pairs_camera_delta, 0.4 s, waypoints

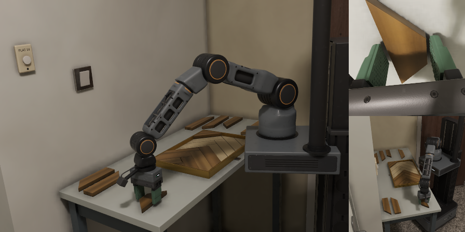R -88 270 1208, 7 96 27, -84 -9 54, 58. Base. Camera 602, -7 -96 -27

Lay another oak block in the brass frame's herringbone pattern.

position x=+0 y=-1 z=+0 grip=-20 | base forward=+0 left=+0 turn_left=+0.0
